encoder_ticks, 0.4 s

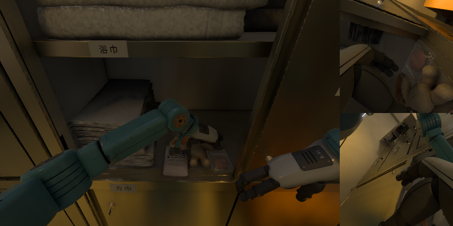R joints 56 71 -32 137 106 -76 -27, 317 -205 306, 17 0 -99, 5 100 1, 96, tips 15 -11 123, 21 104 125, 4 105 126. L joints 73 0 -65 68 60 -58 -37, 564 -117 211, 44 -2 -90, -2 100 -3, 79, tips 15 0 124, 21 -94 126, 4 -93 125. Torso joints 397. Base. Head 0 32. Camera 130 0 615, 85 0 -52, 0 -100 0
2689,2850,1685,3606,3256,1183,1736,96,15,-11,123,21,104,125,4,105,126,2878,2051,1305,2823,2736,1393,1623,79,15,0,124,21,-94,126,4,-93,125,397,0,0,2048,2048,2407

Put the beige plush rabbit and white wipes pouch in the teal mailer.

2690,2850,1685,3606,3257,1182,1736,96,15,-10,124,21,104,125,4,105,126,2866,2035,1296,2756,2753,1434,1570,79,15,0,124,21,-93,126,4,-93,125,397,0,0,2048,2046,2407
